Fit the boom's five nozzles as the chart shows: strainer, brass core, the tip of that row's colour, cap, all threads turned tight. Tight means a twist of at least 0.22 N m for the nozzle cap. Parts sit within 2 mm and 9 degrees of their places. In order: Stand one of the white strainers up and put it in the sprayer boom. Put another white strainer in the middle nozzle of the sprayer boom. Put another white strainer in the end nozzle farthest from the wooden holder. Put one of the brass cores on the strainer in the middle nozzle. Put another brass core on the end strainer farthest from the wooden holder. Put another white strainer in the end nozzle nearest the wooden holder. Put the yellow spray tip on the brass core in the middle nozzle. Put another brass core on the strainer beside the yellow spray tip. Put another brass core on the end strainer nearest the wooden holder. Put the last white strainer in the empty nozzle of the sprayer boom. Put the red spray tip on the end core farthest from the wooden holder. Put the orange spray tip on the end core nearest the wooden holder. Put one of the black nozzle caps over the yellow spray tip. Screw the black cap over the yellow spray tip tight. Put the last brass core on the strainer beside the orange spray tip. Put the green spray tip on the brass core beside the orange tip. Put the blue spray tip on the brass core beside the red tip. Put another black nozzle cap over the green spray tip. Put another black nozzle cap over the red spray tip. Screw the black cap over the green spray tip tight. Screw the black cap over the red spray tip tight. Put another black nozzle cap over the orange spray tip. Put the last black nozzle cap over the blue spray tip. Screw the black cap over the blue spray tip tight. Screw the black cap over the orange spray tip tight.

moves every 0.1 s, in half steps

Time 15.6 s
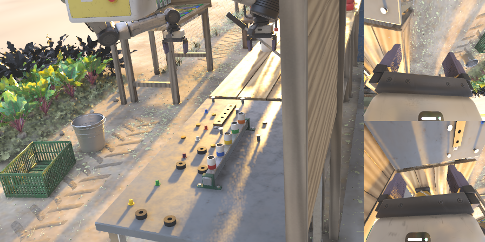C523 R572631722500600500408500539094e566567642 L475642794500600500408500539094e397602770

hold
B500500498
B500500493
B500500486
B500500478
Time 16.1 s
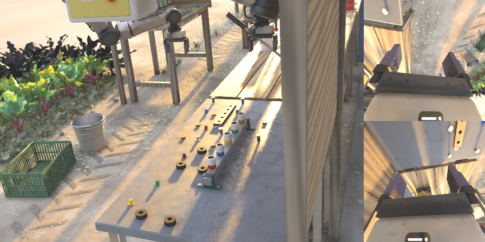C523 R572631719500600500408500540094e565567640 L477642793500600500408500540094e399602770

B501500471
B501500464
B501500457
B501500450
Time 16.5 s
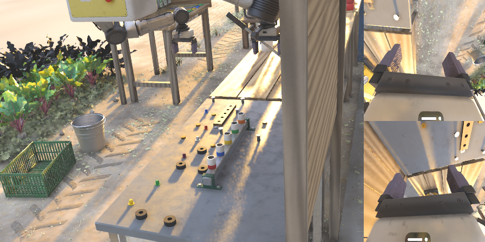C523 R576631705500600500413500549094e561567626 L488642787500600500413500549094e408602772

B501500445
B501500439
B501500434
B501501429
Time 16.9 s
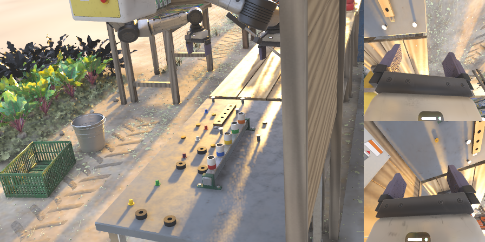C523 R578631679500600500423500563094e550567604 L506642775500600500423500563094e424602774

B501501425
B501500421
B502500418
B502501416
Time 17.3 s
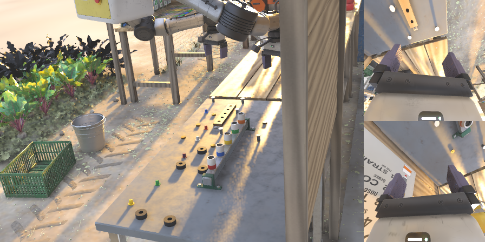C523 R574631645500600500439500579094e529567579 L525642755500600500439500579094e446602773

B501501413
B501501412
B501501411
B502501412
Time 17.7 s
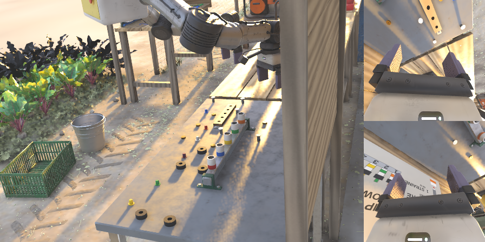C523 R560631609500600500461500592094e500567556 L541642728500600500461500592094e468602765

B502501412
B501502413
B501502415
B501501418
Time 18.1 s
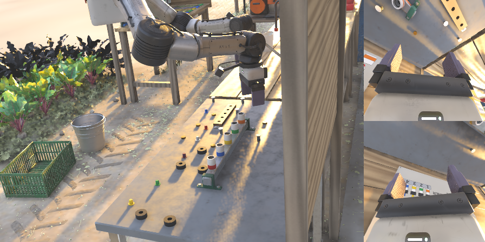C523 R541631583500600500482500598094e467567543 L548642703500600500482500598094e488602753

B501501421
B500501424
B500501428
B501501433
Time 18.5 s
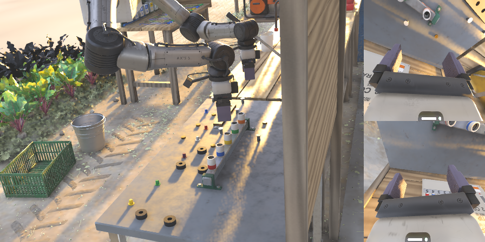C523 R516631560500600500504500600094e435567537 L550642675500600500504500600094e502602738

B501501439
B500501445
B500501450
B500501456
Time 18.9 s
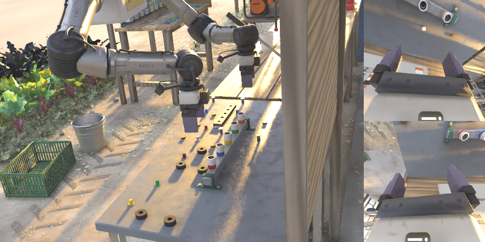C523 R491632545500600500523500597094e412567538 L546642652500600500523500597094e510602725

B500501463
B500500470
B500500477
B500500485
